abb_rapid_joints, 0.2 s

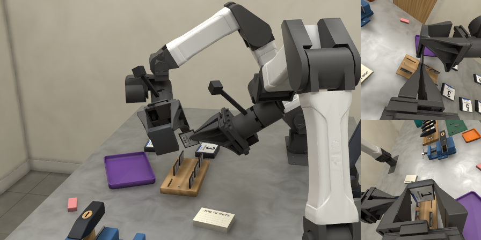R joints 15 27 93 59 27 107, 398 -31 154, -23 86 -46, 96 12 -25, 54. L joints 75 20 104 35 143 -99, 321 -48 135, 82 0 -57, 16 -96 24, 3. Camera 189 864 512, 17 -92 -34, -99 -17 -3
T_ROB_R: MoveAbsJ [15.3,27.1,93.1,59.1,27.4,107.4], vmax, fine, tool0;
T_ROB_R: g_MoveTo 54.5;
T_ROB_L: MoveAbsJ [75.0,19.9,104.0,35.2,142.6,-98.7], vmax, fine, tool0;
T_ROB_L: g_MoveTo 2.6;

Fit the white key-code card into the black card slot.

T_ROB_R: g_MoveTo 44.3;
T_ROB_L: MoveAbsJ [75.0,19.9,104.1,34.9,142.6,-98.8], vmax, fine, tool0;
T_ROB_L: g_MoveTo 0.0;
